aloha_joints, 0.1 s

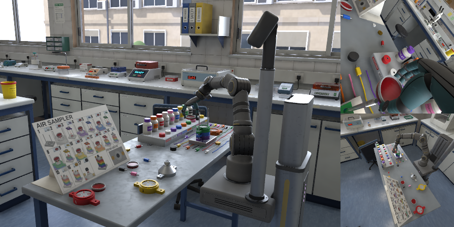R joints 63 20 22 82 29 68 -79, 447 -250 161, 0 0 -100, 89 45 0, 49, tips 13 6 105, 18 68 105, 3 67 105. Torso joints 438. Base. Camera -348 1342 606, 49 -84 -24, -86 -51 1
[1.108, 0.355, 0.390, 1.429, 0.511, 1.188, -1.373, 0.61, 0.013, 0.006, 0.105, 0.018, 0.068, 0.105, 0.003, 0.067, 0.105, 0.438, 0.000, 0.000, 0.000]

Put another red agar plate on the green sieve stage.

[1.217, 0.393, 0.349, 1.414, 0.530, 1.263, -1.522, 0.42, 0.013, 0.017, 0.104, 0.018, 0.062, 0.104, 0.003, 0.062, 0.105, 0.438, 0.000, 0.000, 0.000]
